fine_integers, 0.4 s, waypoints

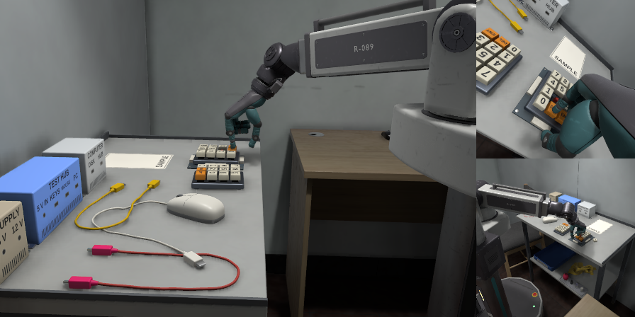R 292 -478 55, -8 4 -100, 93 -36 -9, 15, tips 15 24 122, 15 71 123, 6 37 86, -8 31 78, -18 32 70. Base. Camera 622 562 350, -28 -91 -29, -96 29 2
29210,-47846,5541,-25296,-17285,763,1508,1487,2377,12165,1485,7098,12312,578,3671,8639,-837,3123,7776,-1828,3241,6989,0,0,0

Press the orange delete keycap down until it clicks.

29079,-47768,4393,-25198,-17238,880,1495,1495,2386,12167,1480,7122,12315,573,3682,8642,-837,3112,7742,-1784,3233,6979,-1,-25,0
